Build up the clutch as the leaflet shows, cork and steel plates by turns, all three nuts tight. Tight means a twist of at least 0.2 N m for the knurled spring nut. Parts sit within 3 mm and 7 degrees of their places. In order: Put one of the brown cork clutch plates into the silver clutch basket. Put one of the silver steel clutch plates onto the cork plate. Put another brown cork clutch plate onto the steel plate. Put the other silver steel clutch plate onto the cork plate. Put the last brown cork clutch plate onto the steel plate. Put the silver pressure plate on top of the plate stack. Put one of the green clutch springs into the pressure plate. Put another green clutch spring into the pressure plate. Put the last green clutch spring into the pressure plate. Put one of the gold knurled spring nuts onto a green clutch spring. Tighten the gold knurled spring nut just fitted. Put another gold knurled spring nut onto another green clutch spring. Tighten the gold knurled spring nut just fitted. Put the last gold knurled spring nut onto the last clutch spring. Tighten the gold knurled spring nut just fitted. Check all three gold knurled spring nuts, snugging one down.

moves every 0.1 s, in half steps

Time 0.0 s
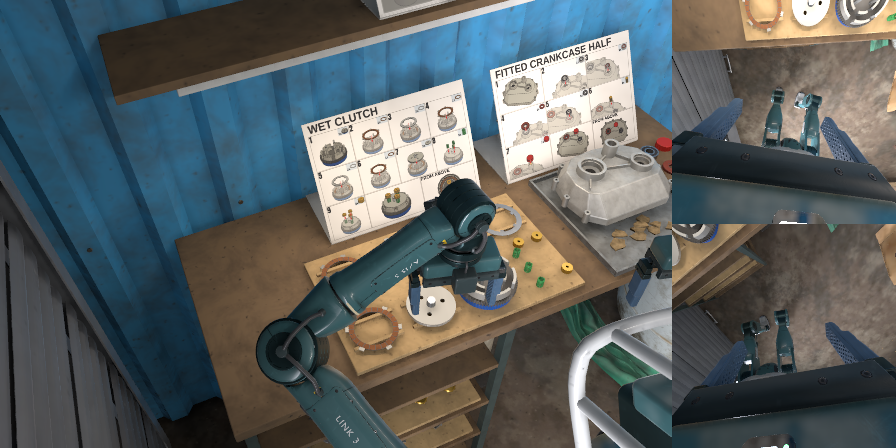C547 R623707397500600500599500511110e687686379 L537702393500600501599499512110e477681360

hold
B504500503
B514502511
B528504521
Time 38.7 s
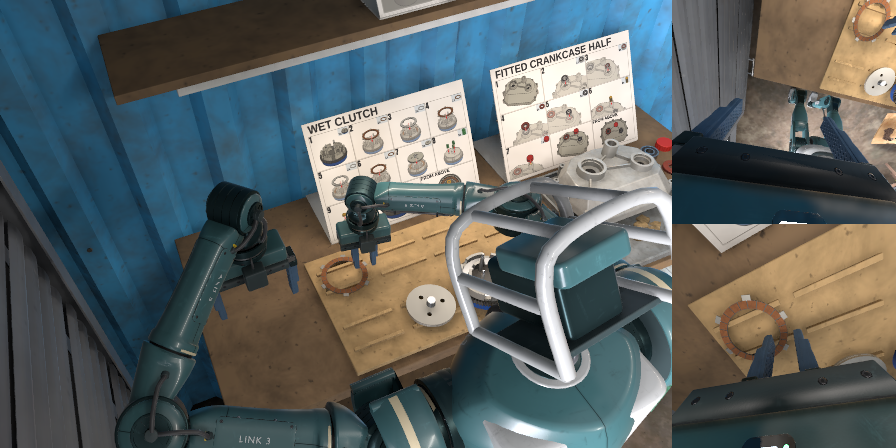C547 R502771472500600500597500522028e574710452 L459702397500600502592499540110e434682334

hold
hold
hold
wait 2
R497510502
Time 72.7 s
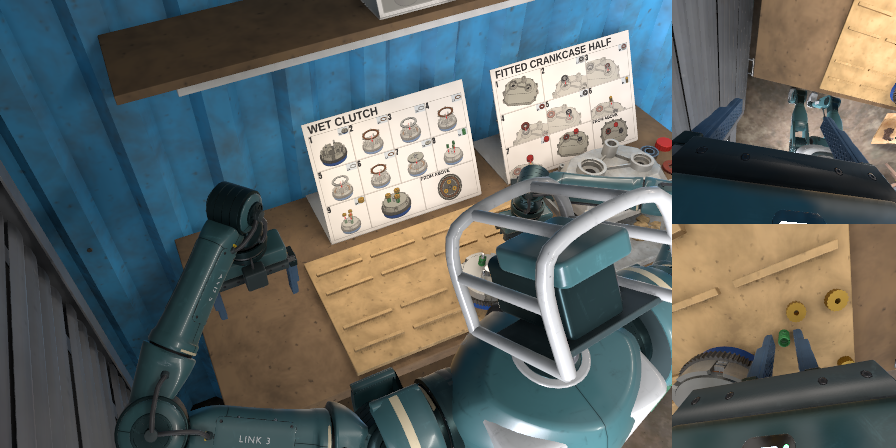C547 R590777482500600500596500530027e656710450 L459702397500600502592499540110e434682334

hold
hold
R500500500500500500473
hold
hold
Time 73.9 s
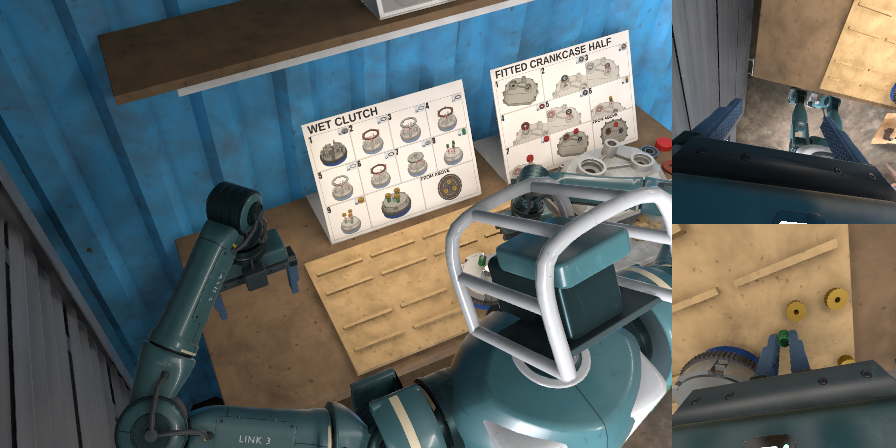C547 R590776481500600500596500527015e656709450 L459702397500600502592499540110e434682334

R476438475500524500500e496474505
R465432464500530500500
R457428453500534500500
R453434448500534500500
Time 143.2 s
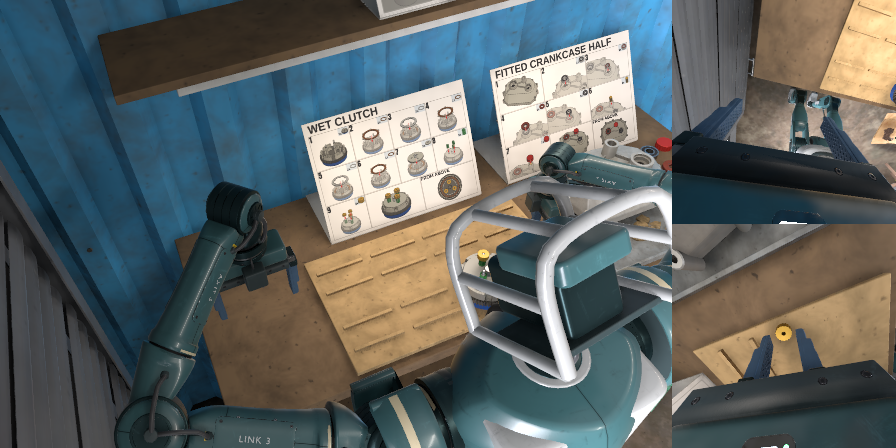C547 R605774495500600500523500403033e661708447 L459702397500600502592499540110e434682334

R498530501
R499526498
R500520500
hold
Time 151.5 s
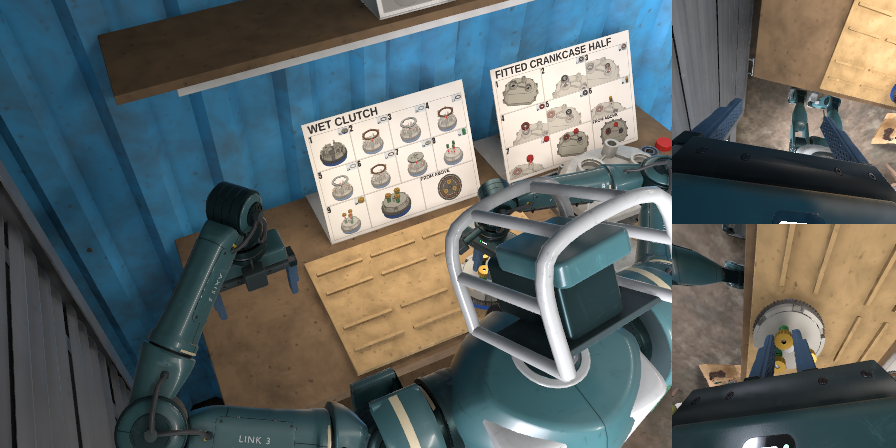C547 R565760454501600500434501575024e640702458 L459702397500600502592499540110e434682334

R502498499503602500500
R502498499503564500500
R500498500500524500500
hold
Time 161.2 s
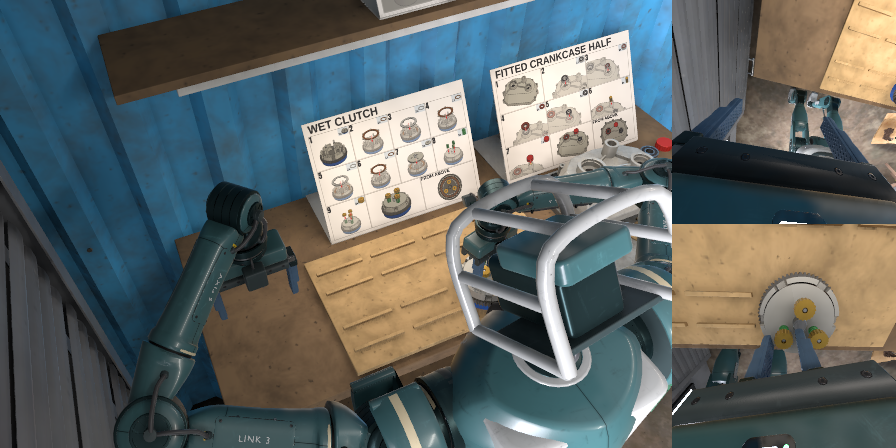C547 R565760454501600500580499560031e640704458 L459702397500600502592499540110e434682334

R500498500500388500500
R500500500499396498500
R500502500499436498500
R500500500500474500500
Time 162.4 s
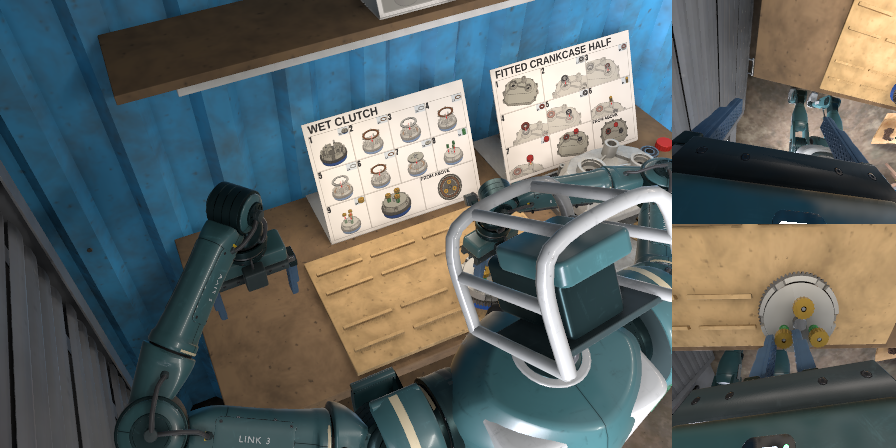C547 R565760454500600500582500557024e640704458 L459702397500600502592499540110e434682334

R500502500500612500500
R500502500500612500500
R501502502500612500500
R501502502502612499500
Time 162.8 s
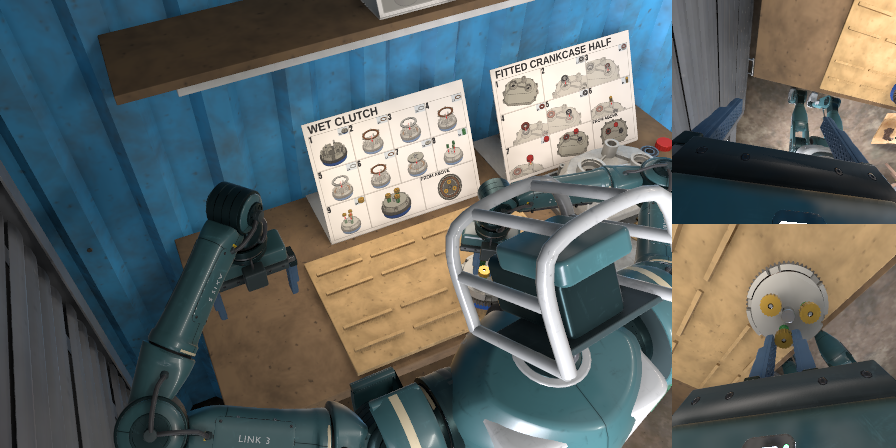C547 R565760454500600500595499467024e640704458 L459702397500600502592499540110e434682334

R501502502502612499500e500492500
R503502500503614500500
R503500500503612500500
R503500500503612500500
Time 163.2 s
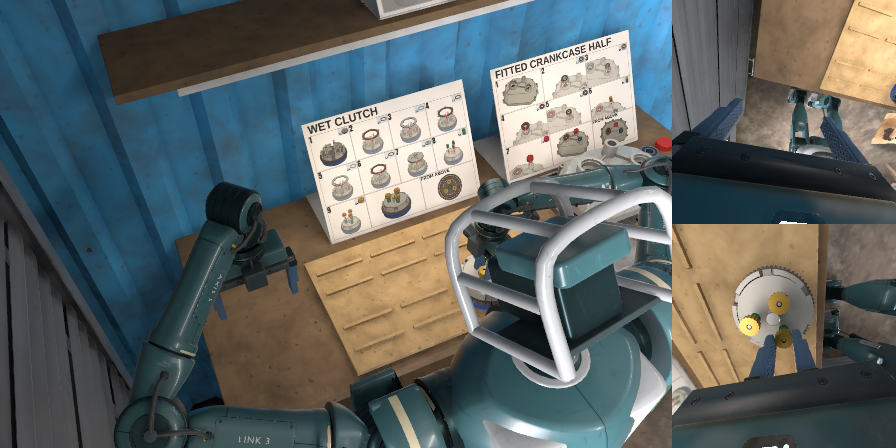C547 R565760454501600500539500408024e640703458 L459702397500600502592499540110e434682334

R503500500502612499500
R503500500502612499500
R502500499503612500500e500496500
R502500499503612500500
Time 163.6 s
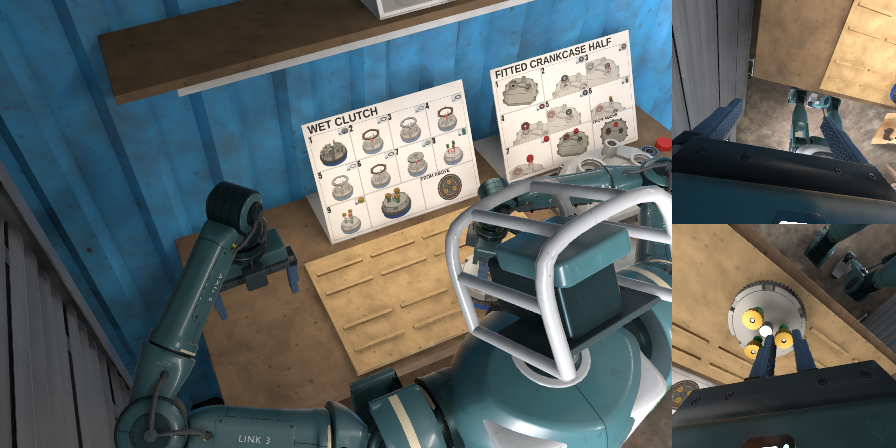C547 R565760454500600500459500409024e640703458 L459702397500600502592499540110e434682334

R502500499502612499500
R502500499502612499500e503496500
R502500499502612499500
R502500499500610500500
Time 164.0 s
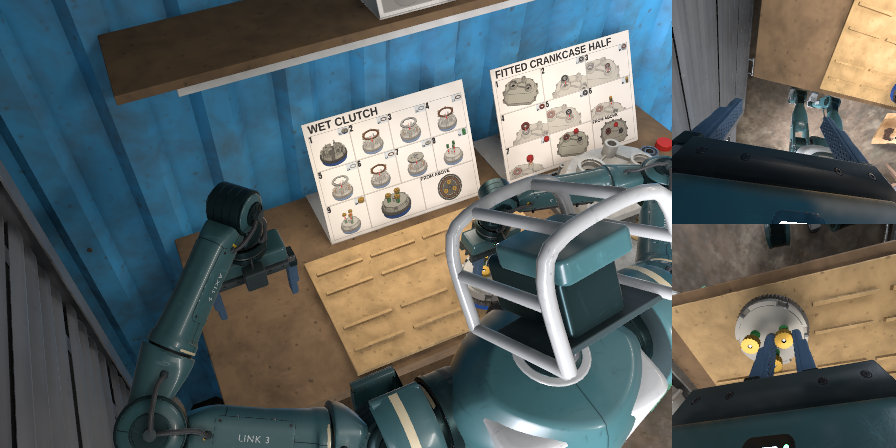C547 R565760454500600500408500460024e640703458 L459702397500600502592499540110e434682334

R502500499500612500500
R502500499500612500500e497496500
R502500499500612500500
R502500499502612499500
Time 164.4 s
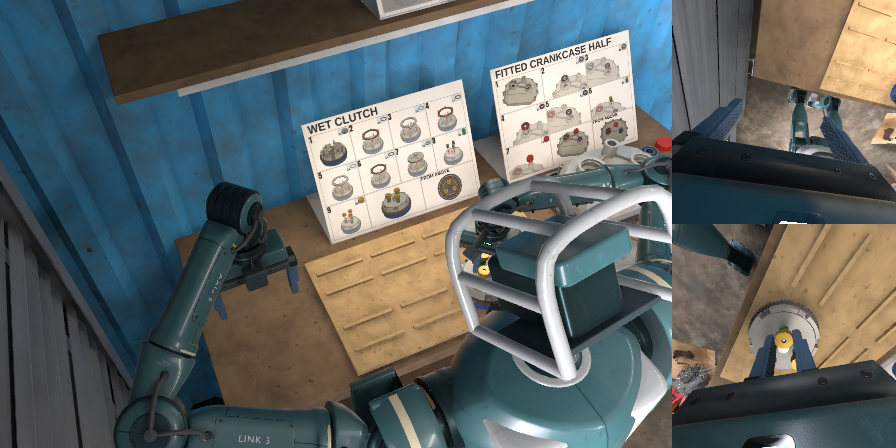C547 R565760454500600500413500549024e640703458 L459702397500600502592499540110e434682334

R502500499502614499500
R502500499500604500500e497494500
R500500500500566500500
hold
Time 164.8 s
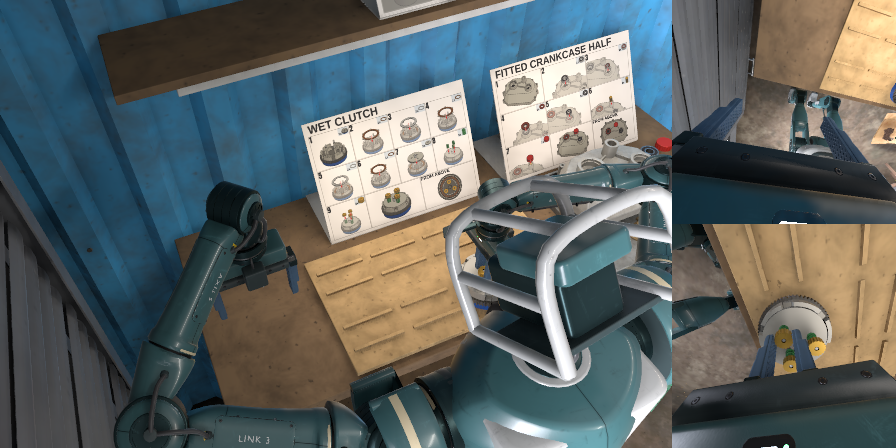C547 R565760454501600500465501594024e640702458 L459702397500600502592499540110e434682334

hold
hold
R500500500500454500515
R500500500500408500507
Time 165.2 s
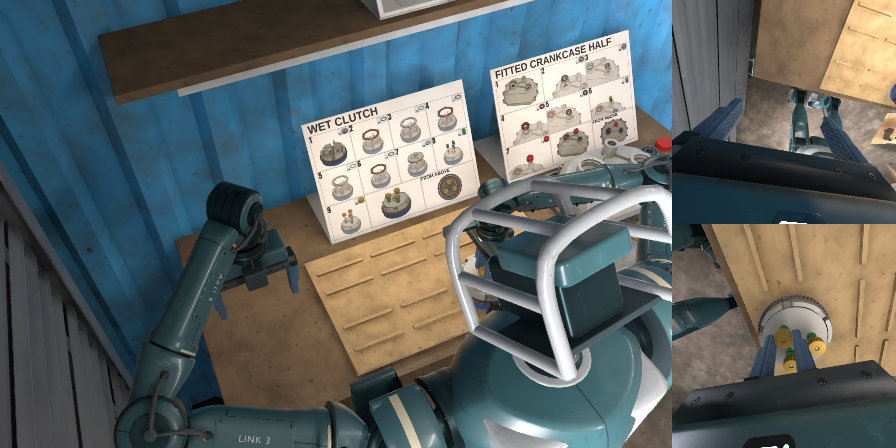C547 R565760454501600500455501590025e640702458 L459702397500600502592499540110e434682334

R500500500500388500500
R500500500500388500500
R500500500500388500500
R500500500500388500500e497496500
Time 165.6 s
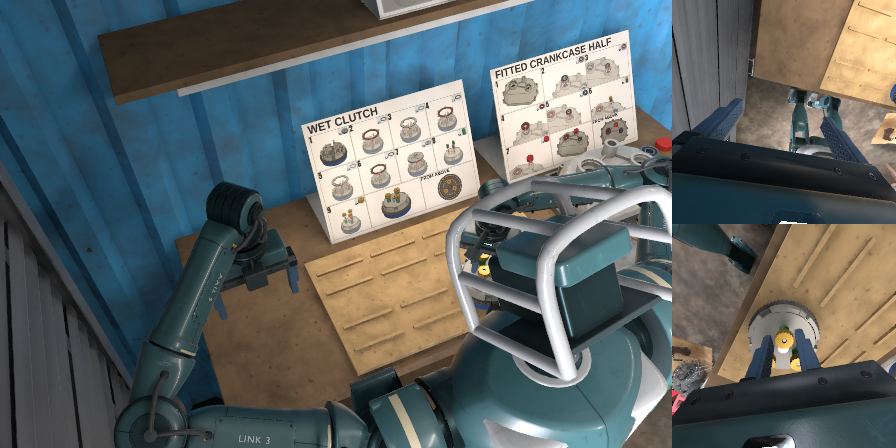C547 R565760454501600500404500527031e640703458 L459702397500600502592499540110e434682334

R500500500499390498500
R500500500499386498500
R500500500498386501500
R500500500498388501500
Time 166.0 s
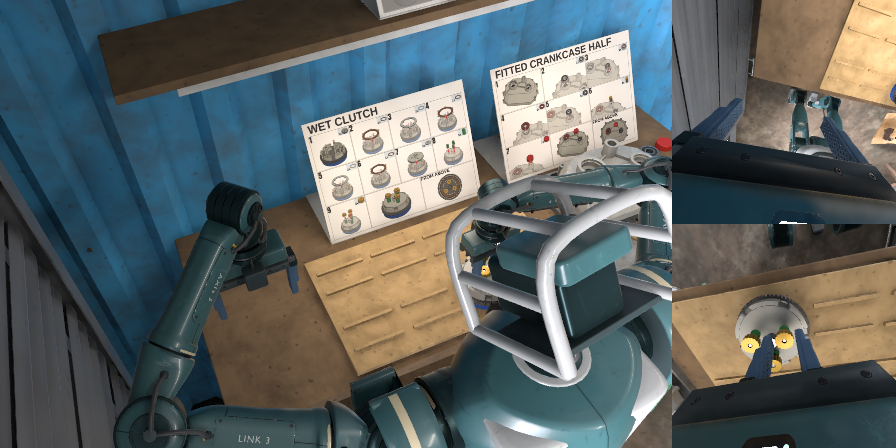C547 R565760454501600500415501447031e640703458 L459702397500600502592499540110e434682334

R500500500499388498500e503496500
R500500500499388498500
R500500500500388500500
R500500500498390501500
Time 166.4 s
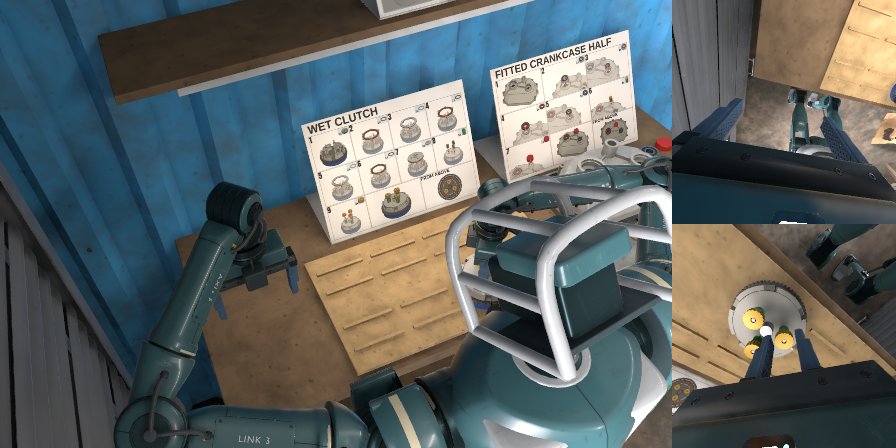C547 R565760454501600500482500402031e640703458 L459702397500600502592499540110e434682334

R500500500499388498500
R500500500499388498500e503496500
R500500500500388500500
R500500500498390501500
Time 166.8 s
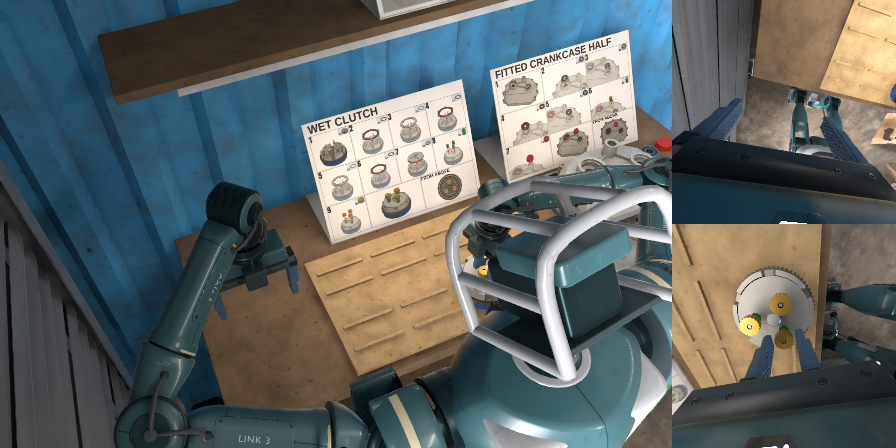C547 R566760454501600500560500420031e640703458 L459702397500600502592499540110e434682334

R500500500497388500500
R500500500499388498500
R500500500500388500500e497494500
R500500500500390500500
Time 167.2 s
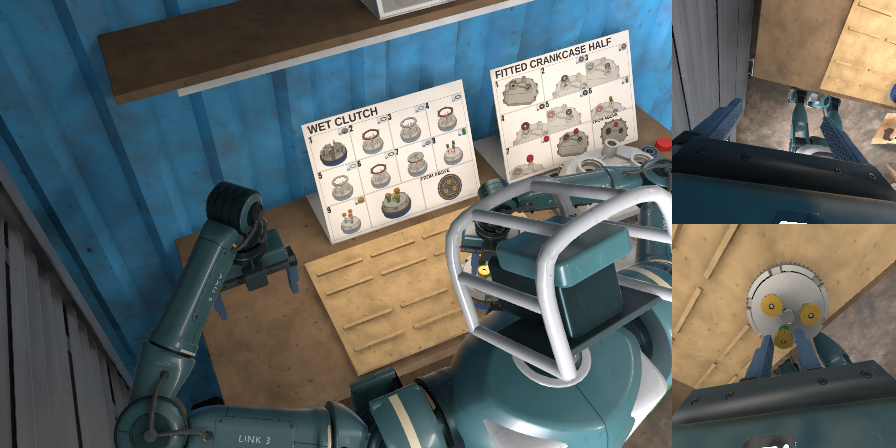C547 R565760454501600500600499491031e640704458 L459702397500600502592499540110e434682334

R500500500500388500500
R500500500499388498500
R500500500499388498500
R500500500499386498500e503498500
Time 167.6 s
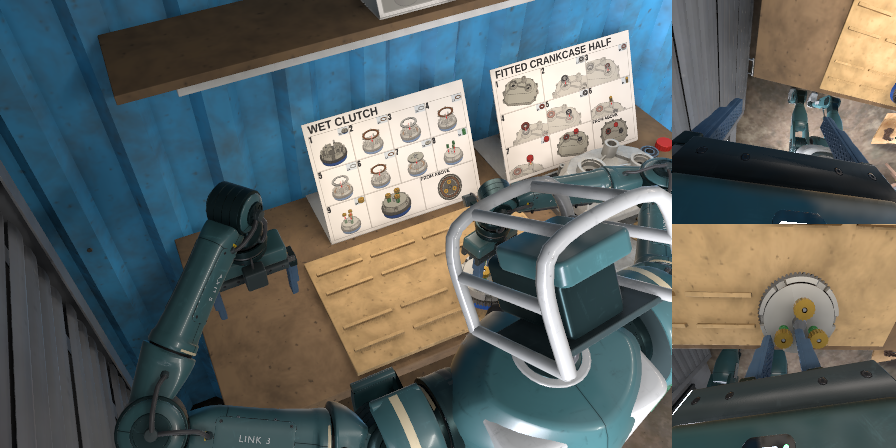C547 R565760454501600500573499568031e640704458 L459702397500600502592499540110e434682334

R500500500500388500500
R500500500498396501500
R500500500499434498500
hold
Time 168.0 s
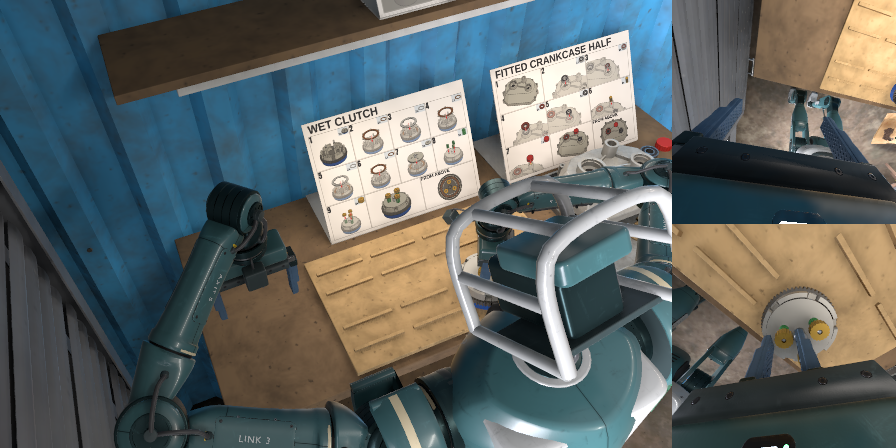C547 R566760454501600500513500599031e640704458 L459702397500600502592499540110e434682334

R500500500500496500500
R500500500
hold
R500500500500508500491
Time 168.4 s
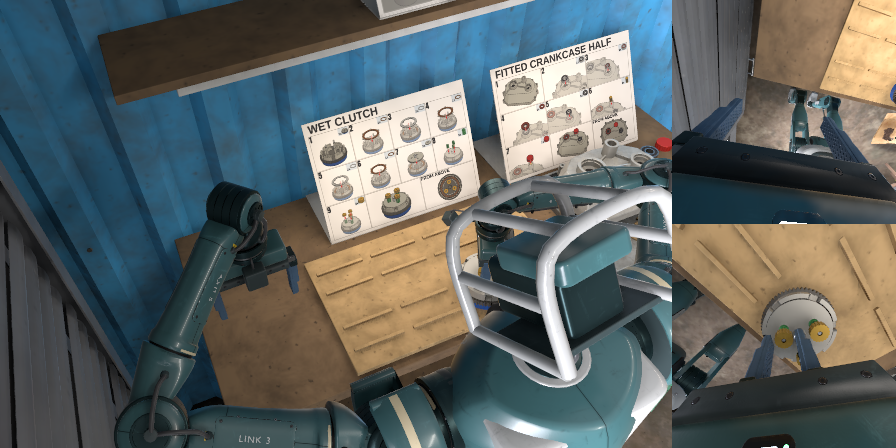C547 R566760454501600500511500599031e640704458 L459702397500600502592499540110e434682334

R500500500500546500500
R500500500501588502491e502492499
R500500500503608500500
R500500500502612499491
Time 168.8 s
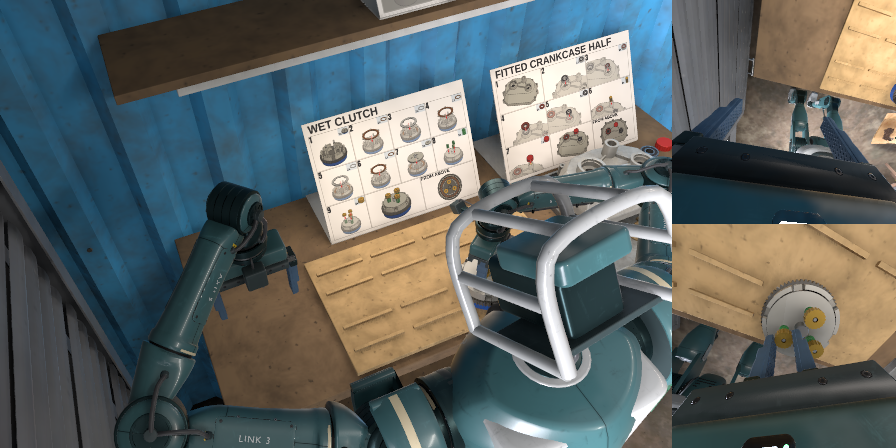C547 R565760454500600500561500579024e640703458 L459702397500600502592499540110e434682334

R500500500500612500500
R500500500500614500500
R500500500502614499500
R501500502503610500500e497494500
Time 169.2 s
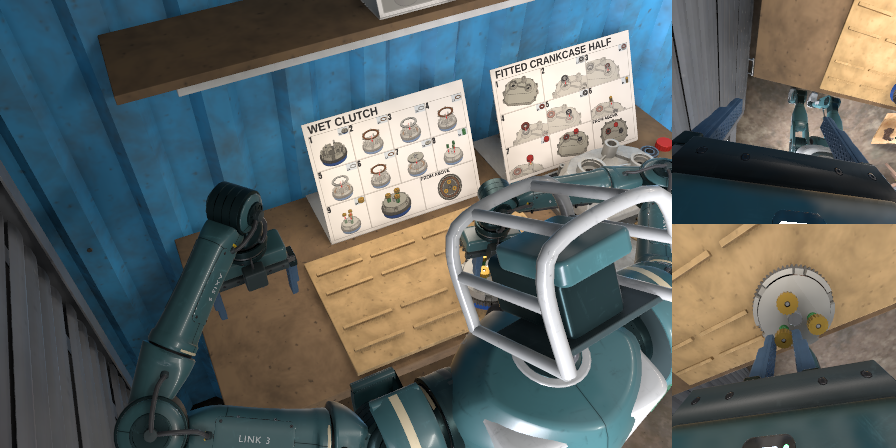C547 R565760454501600500600499508024e640704458 L459702397500600502592499540110e434682334

R501500502503610500500
R501500502502614499500
R501500502500612500500
R501500502501612502500e502498499
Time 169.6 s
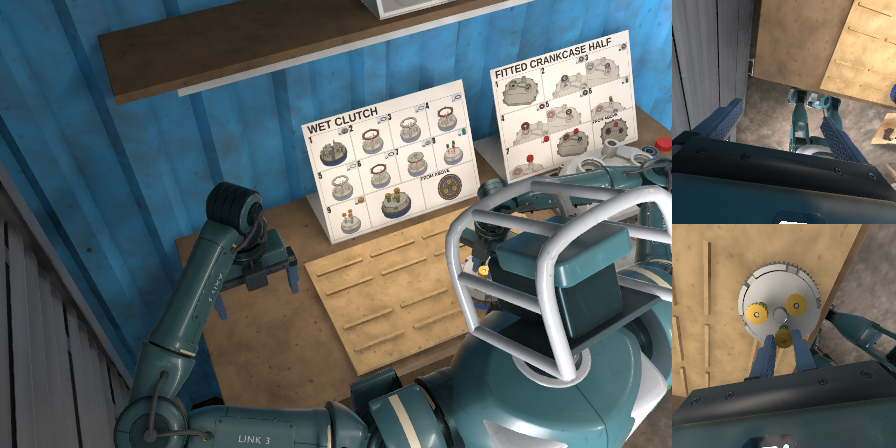C547 R565760454501600500573499432024e639704458 L459702397500600502592499540110e434682334

R503500500503612500500
R503500500503612500500
R503498500502614499500e500498500
R503498500502612499500
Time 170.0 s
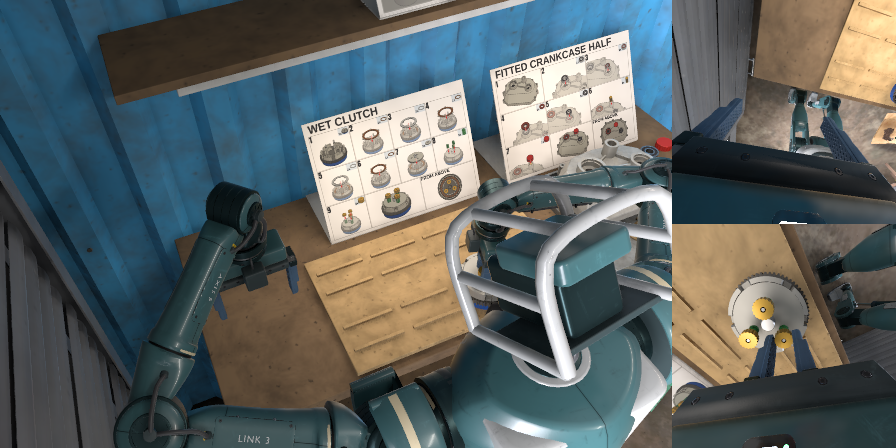C547 R565760454500600500499500400024e640704458 L459702397500600502592499540110e434682334

R503498500502612499500
R502498499502612499500e500492500
R502498499502612499500
R502498499502612499500
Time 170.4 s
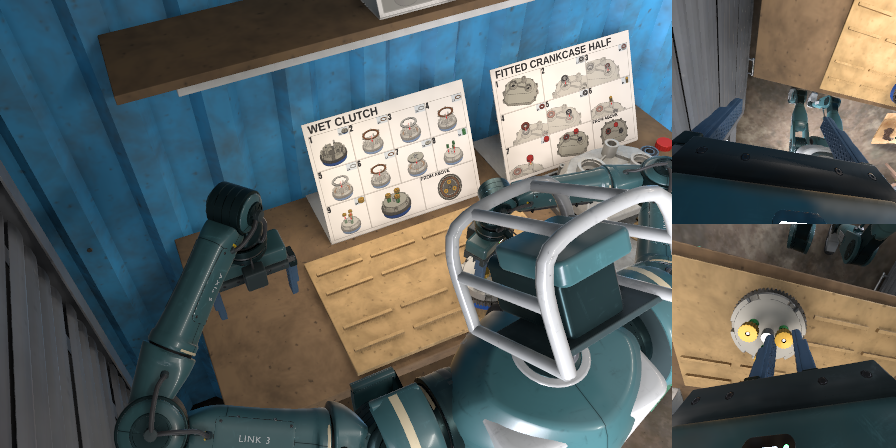C547 R565760454500600499426500433024e640703458 L459702397500600502592499540110e434682334

R502498499502612499500
R502498499502610499500
R502498499502612499500e500492500
R502498499502612499500
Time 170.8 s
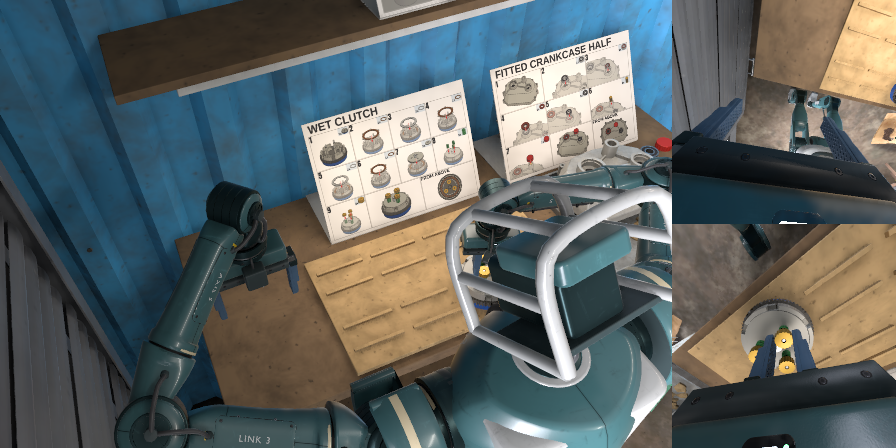C547 R565760454500600500400500500024e640703458 L459702397500600502592499540110e434682334

R502498499502612499500
R502498499502612499500
R502498499500614500500
R502498499500606500500e500496500
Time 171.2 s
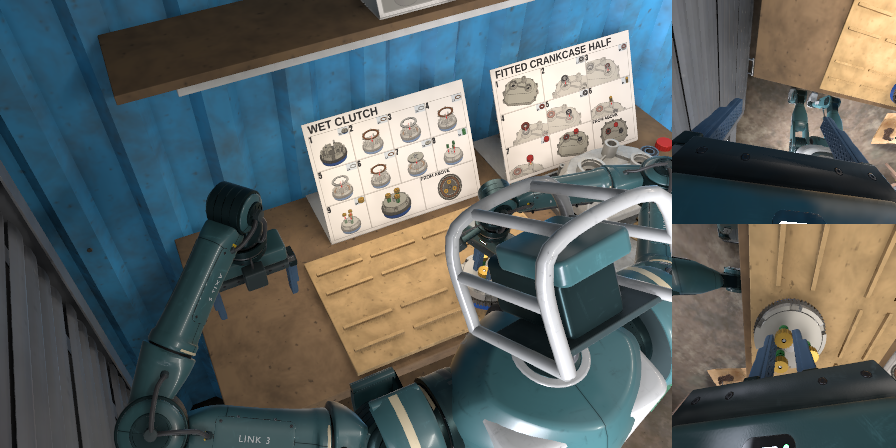C547 R565760454500600501432500574024e640703458 L459702397500600502592499540110e434682334

R500498500500566500500
R500500500500476500500
hold
hold
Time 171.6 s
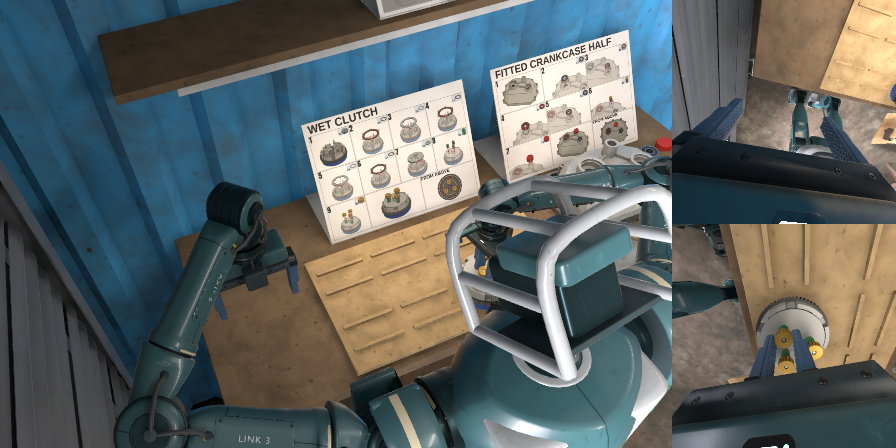C547 R566760454500600500447500585023e640703458 L459702397500600502592499540110e434682334

hold
hold
R500500500500498500515
R500500500500498500510
hold
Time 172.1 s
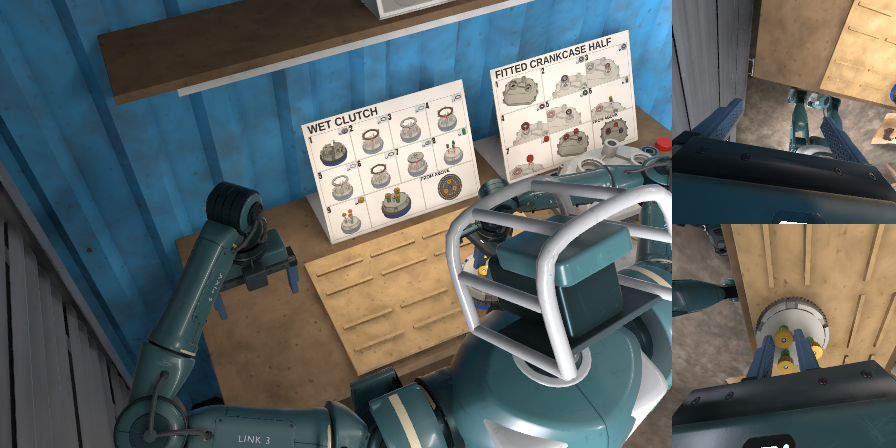C547 R566760454500600500447500585033e640703458 L459702397500600502592499540110e434682334

hold
hold
hold
R500486500500490500500
R501472504500476500500
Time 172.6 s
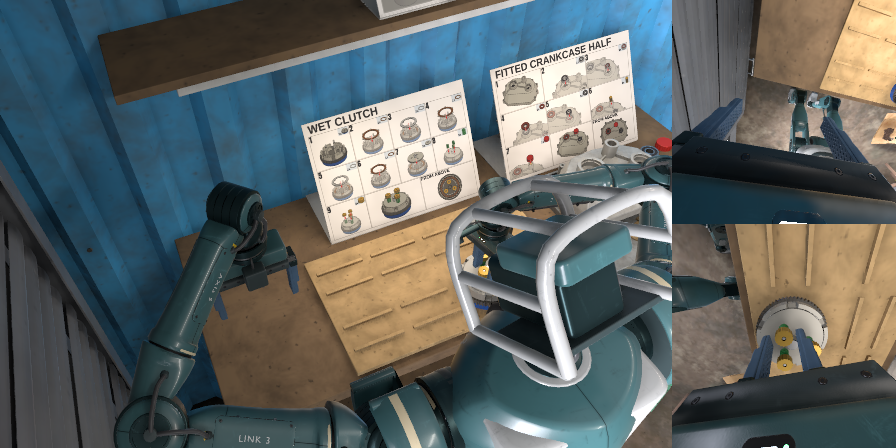C547 R566759454500600500444500583033e640702458 L459702397500600502592499540110e434682334

R501472512500454500500
R502482519500434500500
R502490526500422500500
R503496530499418498500
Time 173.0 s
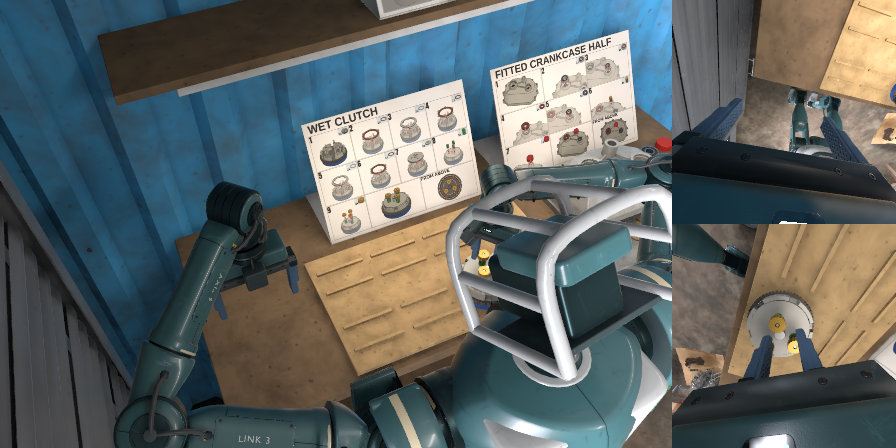C547 R566754458500600501414500551033e641701458 L459702397500600502592499540110e434682334

R503504530499416498500
R503508528500416500500
R504512525500422500500
R503514520500432500500
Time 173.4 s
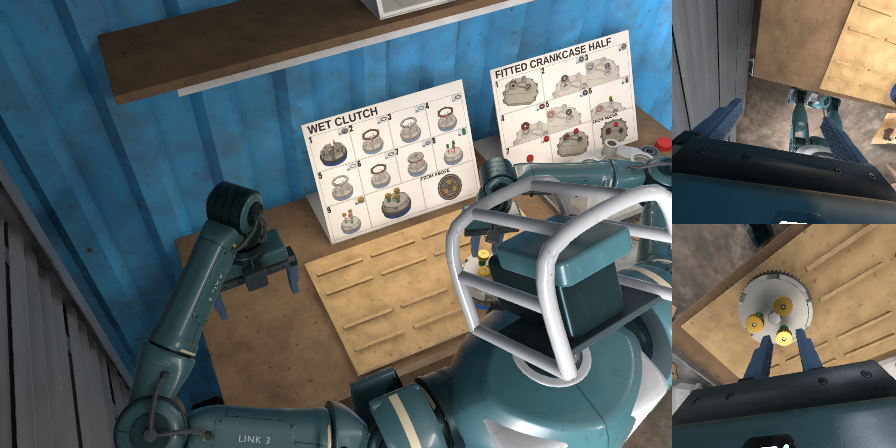C547 R567756465500600500401500486033e641703458 L459702397500600502592499540110e434682334

R501520512500450500500
R501520504500474500500
R500514500500488500500
hold
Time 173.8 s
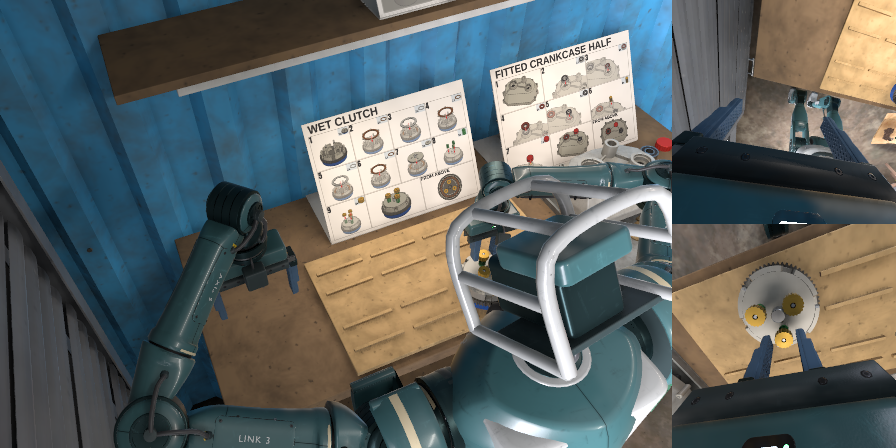C547 R567759466500600500405500468033e641705458 L459702397500600502592499540110e434682334

hold
R500500500
R500500500500506500491
R498500501501528502500
R500500500501552502500e502494499 Le501500502
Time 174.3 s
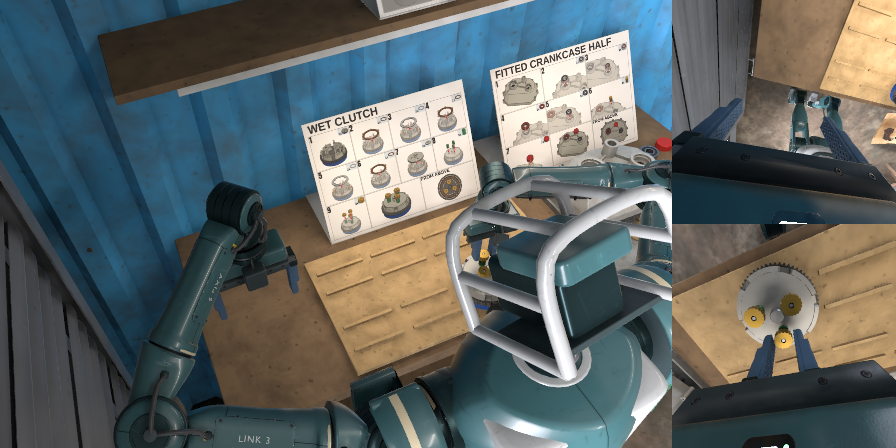C547 R567760466500600500403500476025e641705458 L459702397500600502592499540110e434682334

R500500500500564500491
R500500500500564500500
R500500500500566500491
R500500500500566500500
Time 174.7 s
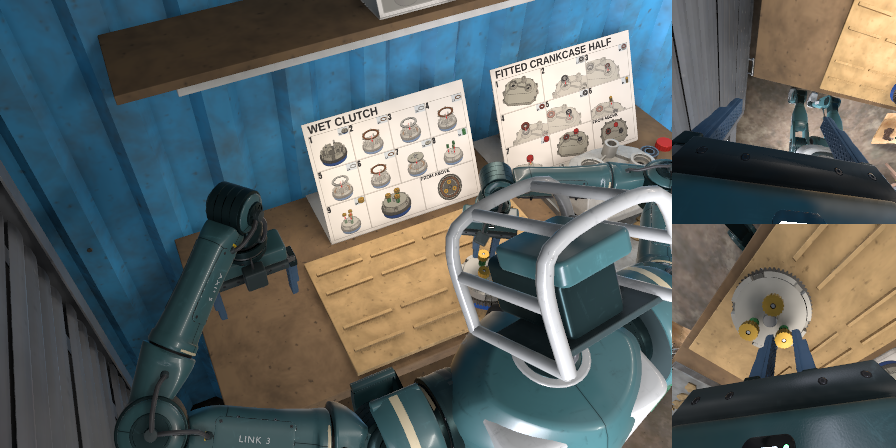C547 R567760466500600500401500517023e641704458 L459702397500600502592499540110e434682334

R500500500500568500500
R498500501500568500500
R500500500500568500500e500496500
R500500500498568501500
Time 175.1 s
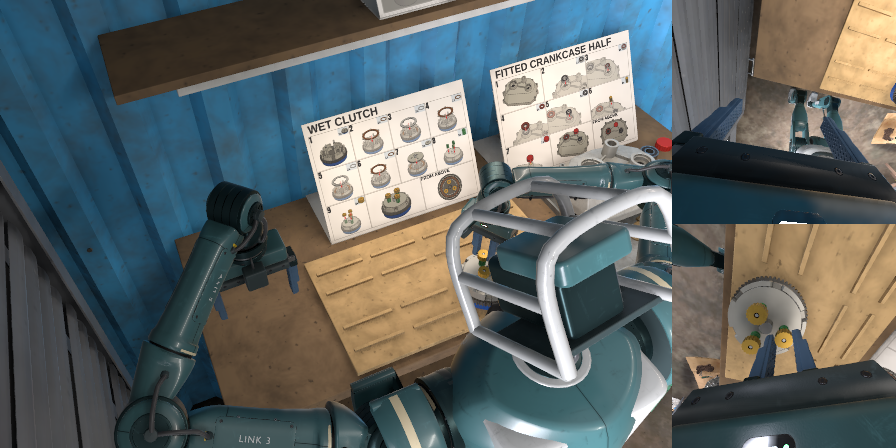C547 R567760466500600500425500566024e641704458 L459702397500600502592499540110e434682334

R500500500500568500500
R500500500500568500500
R500500500500568500500
R500500500500562500500e500494500 Le500502500
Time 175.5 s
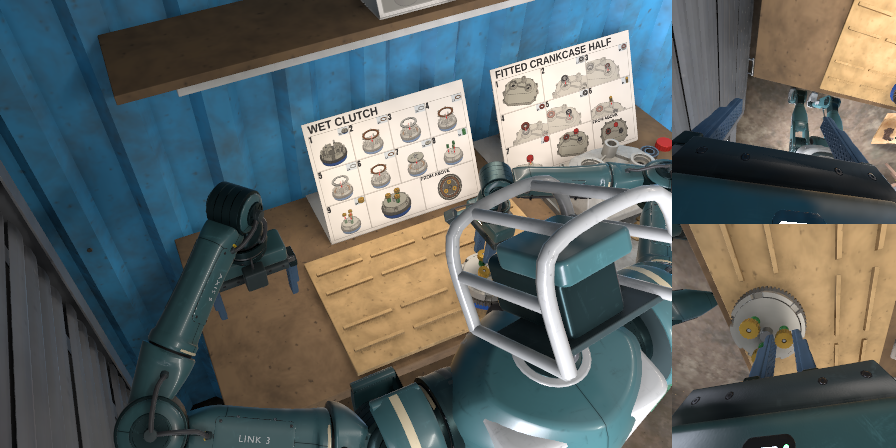C547 R567760466500600500459500591024e641705458 L459702397500600502592499540110e434682334

R500500500500540500500
hold
hold
hold
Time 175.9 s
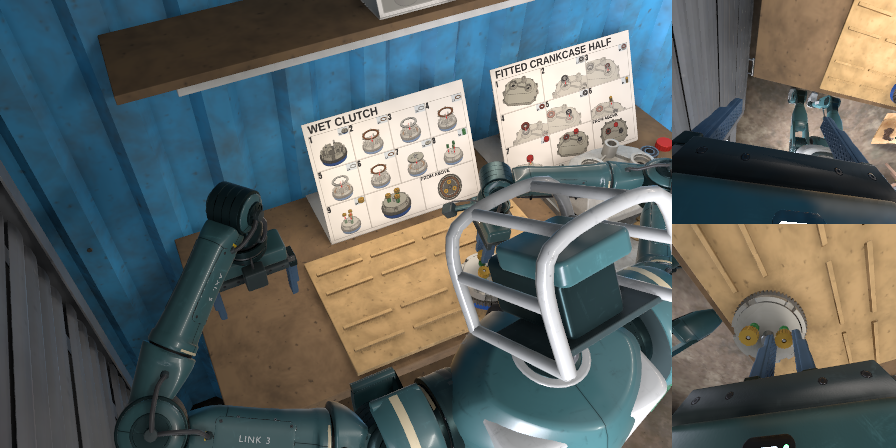C547 R567760466500600500480500598023e641704458 L459702397500600502592499540110e434682334

R500500500500502500514
R500500500500502500510
hold
hold
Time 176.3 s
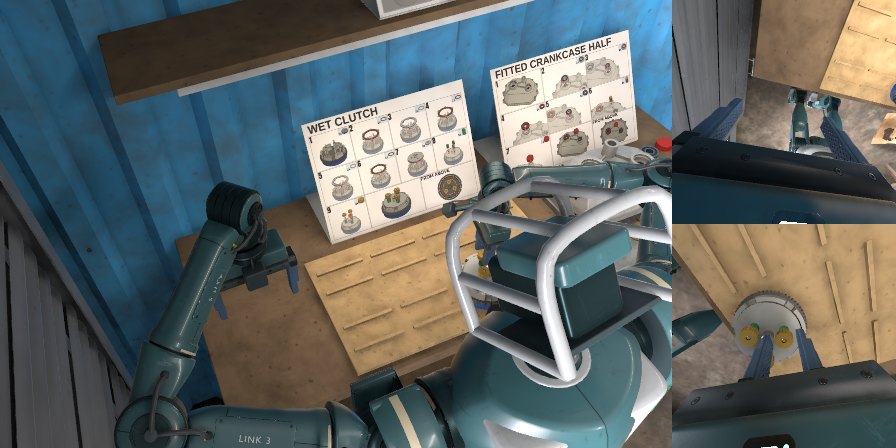C547 R567760466500600500481500598033e641704458 L459702397500600502592499540110e434682334

hold
hold
R500484500
R500470500500494500500
R503476498500476500500
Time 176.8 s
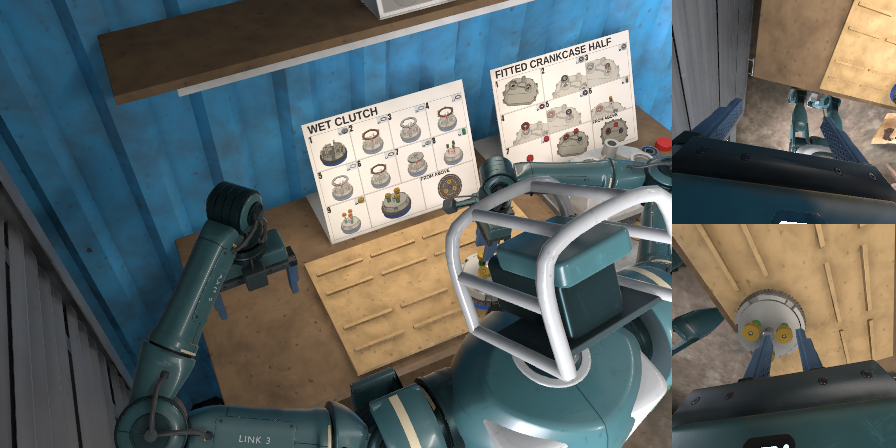C547 R567756466500600500477500597033e641703458 L459702397500600502592499540110e434682334

R508490494500454500500
R514496489500434500500
R519496486500420500500
R521496484500416500500
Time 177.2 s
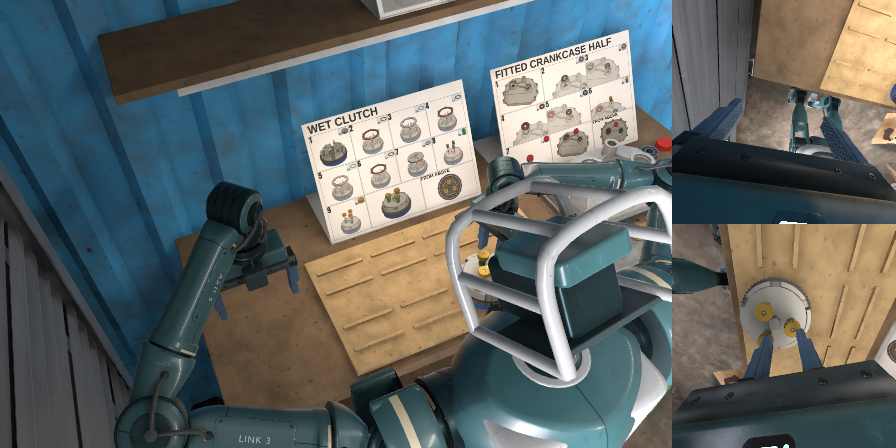C547 R570755463500600500433500574033e644703456 L459702397500600502592499540110e434682334

R522496483500414500500
R524498482500410500500e523494487
R522500483500410500500
R518502487500418500500
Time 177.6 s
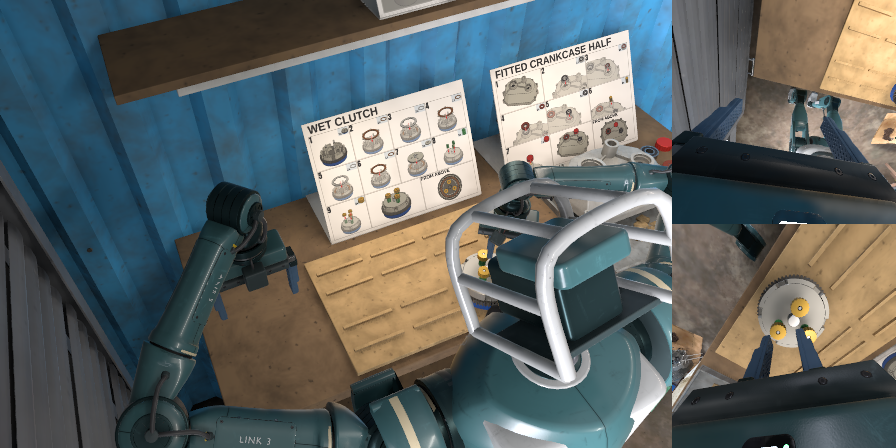C547 R575754460499600500402499517033e649702454 L459702397500600502592499540110e434682334

R513510490499430498500
R508522494500456500500
R503530498500482500500
R500522500
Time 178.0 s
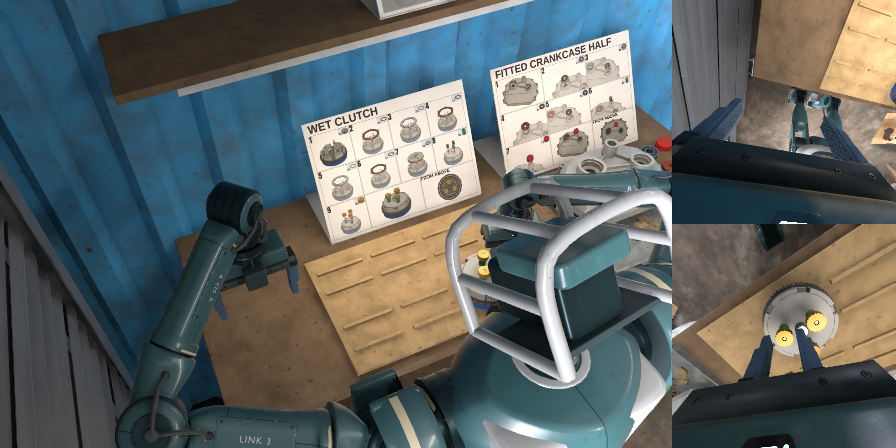C547 R576759459500600500401500490033e651704453 L459702397500600502592499540110e434682334

hold
R500502500500500500500
hold
R500500500500504500491
R500498500500526500500
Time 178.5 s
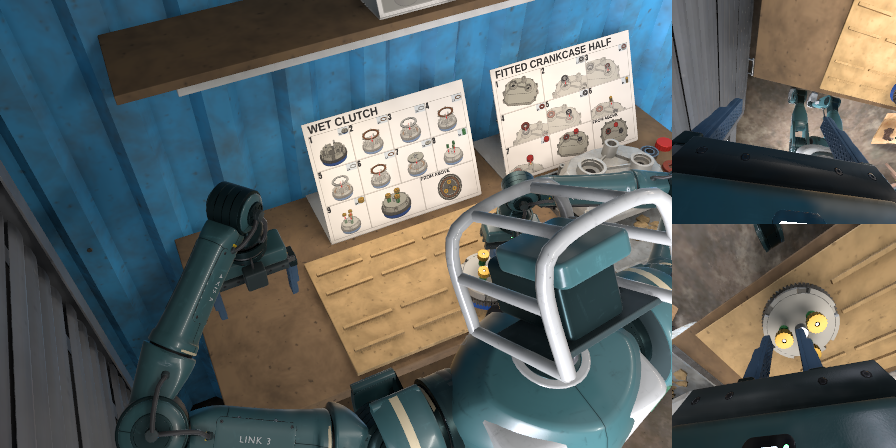C547 R576760459500600500400500493033e651705453 L459702397500600502592499540110e434682334

R500498500500552500500
R500500500500564500500
R500502500500566500500
R500500500500564500491e500494500
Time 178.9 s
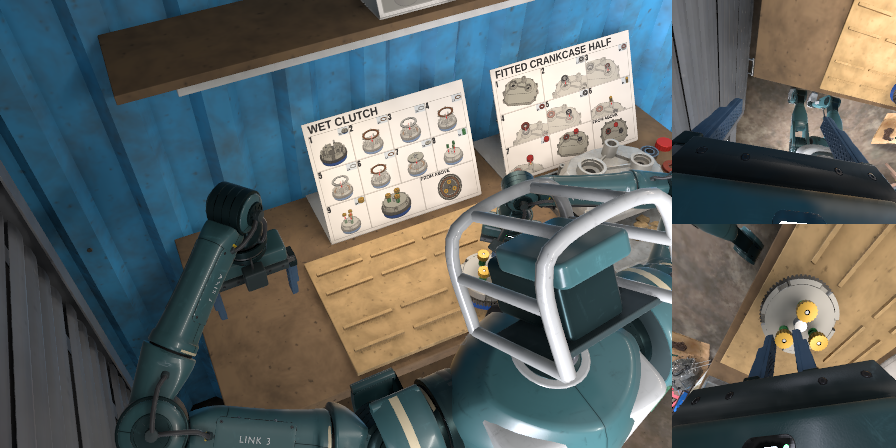C547 R576759459500600500408500539024e651705453 L459702397500600502592499540110e434682334

R501500502500566500500
R501500502500566500500
R501500502500566500491
R500500500500566500500
